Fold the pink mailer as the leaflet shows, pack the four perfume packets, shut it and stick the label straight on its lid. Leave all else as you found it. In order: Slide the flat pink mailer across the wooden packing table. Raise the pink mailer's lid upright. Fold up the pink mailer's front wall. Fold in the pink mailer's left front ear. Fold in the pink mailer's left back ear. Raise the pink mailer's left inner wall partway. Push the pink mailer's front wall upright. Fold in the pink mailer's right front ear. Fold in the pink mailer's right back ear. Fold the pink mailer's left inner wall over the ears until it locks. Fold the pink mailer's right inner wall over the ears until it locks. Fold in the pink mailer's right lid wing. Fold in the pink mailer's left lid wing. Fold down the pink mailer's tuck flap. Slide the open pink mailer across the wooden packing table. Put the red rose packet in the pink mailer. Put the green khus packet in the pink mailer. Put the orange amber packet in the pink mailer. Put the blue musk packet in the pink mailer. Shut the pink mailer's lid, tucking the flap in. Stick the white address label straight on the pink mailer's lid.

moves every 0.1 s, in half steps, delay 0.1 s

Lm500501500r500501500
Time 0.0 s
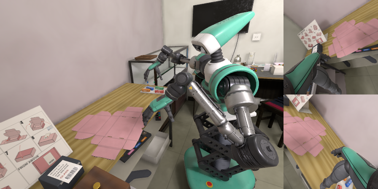C525 R511587500501600501401501512096t515488623i521606624m504606625r487607622l472604602e570567569 L507595380499600501599501488096t515512623i521394624m504394625r487393622l472396602e580602333

R485524503500492504500t500505501i500495501m500495500r500495500l500497502 L494516508501508503500t500496501i500505501m500505500r500505500l500503502
R460560509500480509500 L483544520503520508500r500505500
R444586514499472511500t500504501i500495501m500495500r500495500l500497502 L475564527503528511500t500496501i500505501m500505500r500505500l500503502
R438592516498470513500t500506501m500499500r500497500l500497502 L471568530503532511500t500493502i500503501m500501500r500503500l500503502
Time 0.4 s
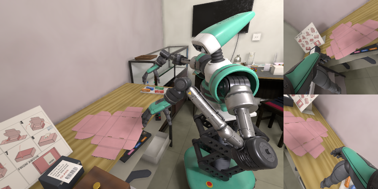C525 R504598501496600500400496500093t515493624i521600625m504601625r488601622l472601604e574573571 L503603383495600502597506476094t515508624i521400625m504399625r488399622l472399604e583609336

R441592515499468515500t500516502i500492501m500497500 L472566528503532511500t500482503i500509502m500504501
R442592513499468515500t500504501i500499500m500499500 L474566529503532511500t500495501i500502500m500502500r500501500
R456568511498476513500t500510501i500495501m500495500e517520506 L480548521503522511500t500487501i500506501m500505500
R478532507t500492498i500503499m500499500 L491522509502510505500t501477500i500511501m500507500
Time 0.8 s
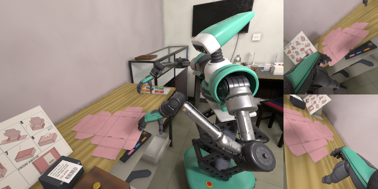C525 R492616503488599497403487479080t515503626i521596626m504599625r488600622l472598606e578580573 L497616389488599506589513456077t515496627i521405627m504403625r488401622l472402606e587616340

Lt500505499i500498499m500501500
Lt500518497i500492498m500496500
Rt500497500 Li500490498
hold
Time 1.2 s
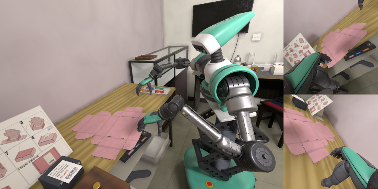C525 R491617504486599497404486478088t515495624i521598625m504598625r488600622l472598606e578580574 L497617389488599506588514455085t515502625i521403626m504402626r488401622l472402606e587616341

L500498500
R501490498e502502496 L500490500e503488499
R503474499e504498493 L500476500e504472497
R503460499e507486490 L502460501501500503500e506456496
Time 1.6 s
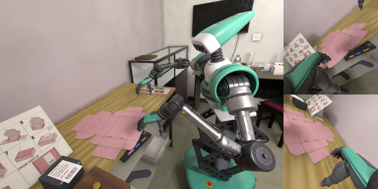C525 R491614503486599497404486478088t515495625i521598625m504598625r488600622l472598606e579580573 L497614389488599506588514455089t515505624i521402625m504401626r488401622l472402606e587614340

R502454501e507478490 L504452500e507448495
R500444500501500503500e505472489 L503444499e503442495
R500446500e507470490 L500446500e501442494
R500454500e507470490 L500454500e502446496
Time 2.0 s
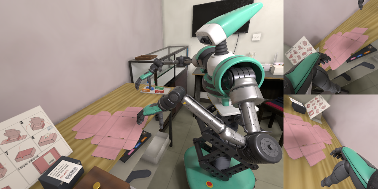C525 R491602504485599497404485478088t515495625i521598625m504598625r488600622l472598606e580574571 L498602389487599507588515455089t515505624i521402625m504401626r488401622l472402606e588602339

R500458500e507470490 L500460500e505452498
R500460500e507468490 L500460500e505452498
R500460500e505466489 L500458500e504450497
R502460501e505468491 L500460500e504452497
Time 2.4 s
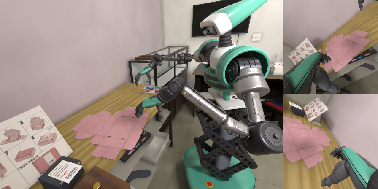C525 R491593503485599497404485478088t515495625i521598625m504598625r488600622l472598606e582567568 L497593389487599507588515455089t515505624i521402625m504401626r488401622l472402606e589591338

R500462500e505470491 L500464500e504456500
R500462500e505470491 L500462500e504454500
R500460500498500499500e505470489 L500458500e503452499
R500462500e504470488 L500460500e504452497
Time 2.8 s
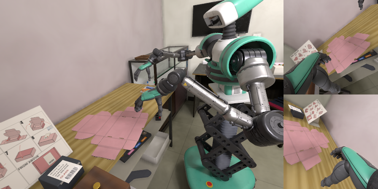C525 R491585504486599497404485478088t515495625i521598625m504598625r488600622l472598606e583561567 L497585389487599507588515455089t515505624i521402625m504401626r488401622l472402606e589581338

R500462500e504472488 L500462500e504452497
R500464500e504476488 L500464500e504452497
R500470500e505478487 L500470500e505456498
R500484500501500498500e504488488 L500482500501500498500e507466499
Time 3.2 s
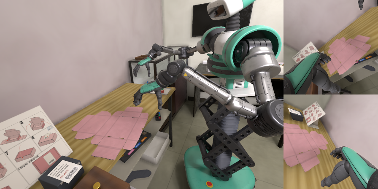C525 R491577503486599496404485478088t515495625i521598625m504598625r488600622l472598606e584555564 L497577389487599507588515455089t515505624i521402625m504401626r488401622l472402606e590571338

Re503502490 L500496500e503482499
R500502500
hold
hold
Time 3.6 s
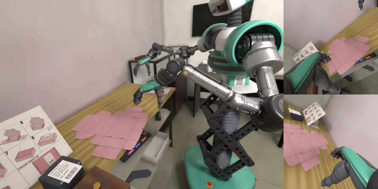C525 R491577504487599497404486478088t515495625i521598625m504598625r488600622l472598606e584556563 L497577389488599507588514455089t515505624i521402625m504401626r488401622l472402606e591569338

hold
B500501499
B502507495
L500498500 B505517488
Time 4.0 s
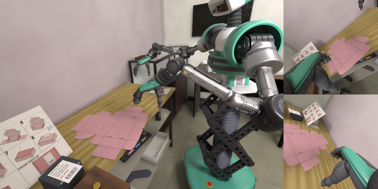C525 R491577504486599497403486478088t515495625i521598625m504598625r488600622l472598606e584556562 L497577390488599507588514455089t515505624i521402625m504401626r488401622l472402606e590569337

L497500496500500500500 B508529480
B511539472
B514548466
B516555461
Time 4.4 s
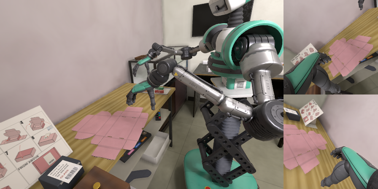C525 R489577499486599498402486486088t515495625i521598625m504598625r488600622l472598606e587556550 L486577384488599508584514448089t515505624i521402625m504401626r488401622l472402606e575569325

B517560457
L498500499 B519563455
R498500499 B520564454
B519563454
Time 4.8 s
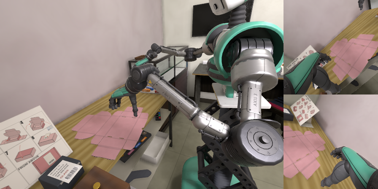C525 R485577490486599500401486499088t515495625i521598625m504598625r488600622l472598606e588556528 L467577377489599509577514437089t515505624i521402625m504401626r488401622l472402606e547569306

B518561456
B517557459
B515550464
B512542469
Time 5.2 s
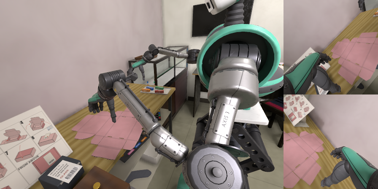C525 R480577483486599502402486511088t515495625i521598625m504598625r488600622l472598606e587556509 L447577373491599511568514428089t515505624i521402625m504401626r488401622l472402606e519569294

B509533476
B506523484
B503512492
hold
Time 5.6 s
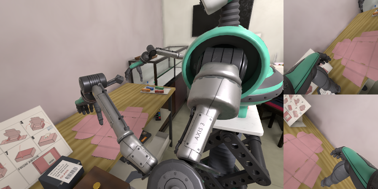C525 R477577480487599503402486516088t515495625i521598625m504598625r488600622l472598606e586556500 L439577372491599511564514425089t515505624i521402625m504401626r488401622l472402606e506569289

hold
hold
hold
hold
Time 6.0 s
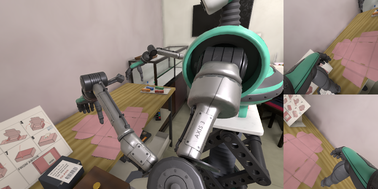C525 R478577481486599502402486516088t515495625i521598625m504598625r488600622l472598606e586556500 L440577373491599511564514425089t515505624i521402625m504401626r488401622l472402606e507569289

hold
hold
hold
R499506502 L500506504498498499500
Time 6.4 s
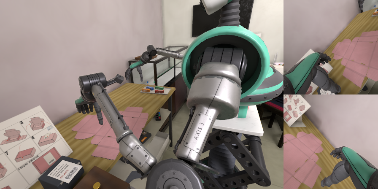C525 R478577480486599502402486516088t515495625i521598625m504598625r488600622l472598606e586556500 L440577373491599511564514425089t515505624i521402625m504401626r488401622l472402606e506569289

R484536505498502495500 L489540517496486495500
R469572511499504488500 L476578528493474492500
R461588514500504487500 L470598536490468488500
R459590515499504488500 L470602541490468488500
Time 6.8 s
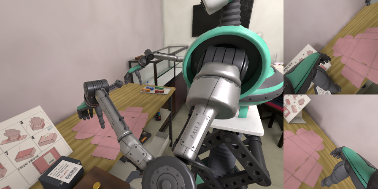C525 R473590483493600502402493518088t515495625i521598625m504598625r488600622l472598606e581560497 L436591378496600505576506435089t515505624i521402625m504401626r488401622l472402606e504572295

R460588516497504487500 L473600540490468488500
R463590515499504488500 L474600538489468490500
R463588515499504488500 L472602537489468490500
R461588514499504488500 L472602537489468490500
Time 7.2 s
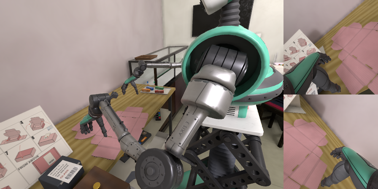C525 R465609486503600500402503521088t515495625i521598625m504598625r488600622l472598606e571564491 L430613386505600497589494455089t515505624i521402625m504401626r488401622l472402606e501580309

R460588516499504488500 L477604531493472492500
R463590515499504488500 L484602523494480495500
R472590510500504491500 L492582512496490498500
R482588504 L498554504
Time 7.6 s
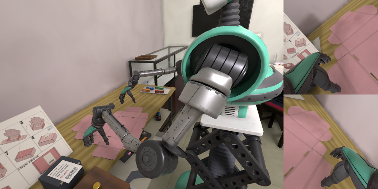C525 R458629489512599499404512524088t515495625i521598625m504598625r488600622l472598606e559567481 L426633391511599493594488468089t515505624i521402625m504401626r488401622l472402606e501585321

R493568501503502499500 L501528498
R499542502
R499518502
R502508501
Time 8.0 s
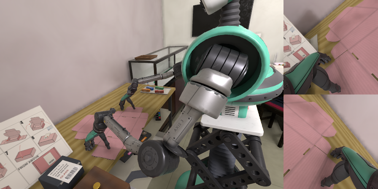C525 R456638489512599500404512524087t515495625i521598625m504597625r488600622l472598606e556569476 L427637390510599494594488469089t515505624i521402625m504401626r488401622l472402606e502586322

L499500502
Rm500502501
hold
hold
Rm499503501 L500502500
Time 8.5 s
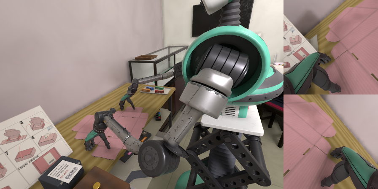C525 R456638489511599501404511525087t515495625i521598625m504597625r488600622l472598606e556569477 L427637390510599494594488469089t515505624i521402625m504401626r488401622l472402606e502586322

Rm499504501 L499506502
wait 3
Rm500505500
hold
hold
Rm500505500
